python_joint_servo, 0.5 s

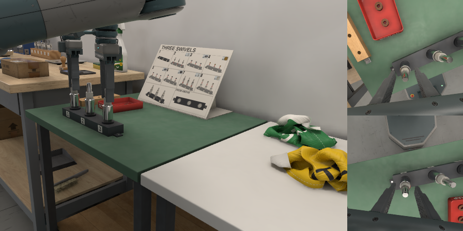R joints 107 36 -98 121 103 -85 100, 498 -133 119, 0 0 -100, 28 96 0, 54. L joints 98 30 -86 121 100 -93 -101, 483 86 120, 0 0 -100, -21 -98 0, 54. Torso joints 585. Base. Camera 47 -940 323, 65 71 -28, 74 -67 4
right.servo_j([1.872, 0.622, -1.716, 2.106, 1.792, -1.475, 1.744])
right.gripper.move(0.054)
left.servo_j([1.715, 0.516, -1.507, 2.105, 1.743, -1.624, -1.759])
left.gripper.move(0.054)
torso.move(0.585)
base.move(0.000, 0.000, 0.000)

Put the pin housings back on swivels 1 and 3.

right.servo_j([1.999, 0.683, -1.653, 2.047, 1.949, -1.588, 1.642])
right.gripper.move(0.080)
left.servo_j([1.840, 0.578, -1.428, 2.073, 1.908, -1.713, -1.822])
left.gripper.move(0.080)
